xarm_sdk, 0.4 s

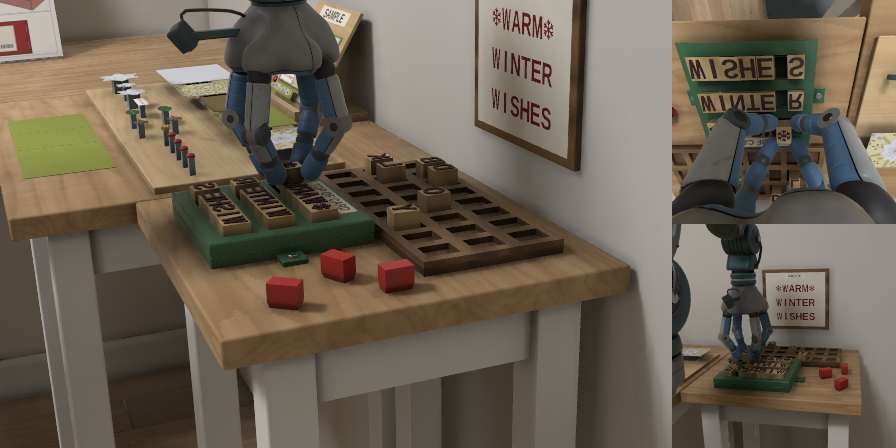R 523 -159 54, 0 0 -100, 77 63 0, 30, tips 0 -24 157, 24 0 157, 0 24 157, -24 0 158. Base. Camera 155 -1108 337, 38 86 -33, 91 -41 -4
arm.set_servo_cartesian([523.3, -159.0, 53.8, 179.9, 0.0, 129.3])
arm.set_gripper_position(158)
arm.move_thumb(0.0, -24.5, 157.4)
arm.move_index(24.3, 0.0, 157.4)
arm.move_middle(0.0, 24.3, 157.3)
arm.move_ring(-24.5, 0.0, 157.5)
base.move(0.0, 0.0, 0.0)

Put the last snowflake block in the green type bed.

arm.set_servo_cartesian([524.2, -145.5, 54.5, 179.9, 0.1, 129.2])
arm.set_gripper_position(140)
arm.move_thumb(0.0, -22.6, 156.8)
arm.move_index(22.5, 0.0, 156.6)
arm.move_middle(0.0, 23.3, 157.0)
arm.move_ring(-24.0, 0.0, 157.5)
base.move(0.1, 0.0, 0.0)
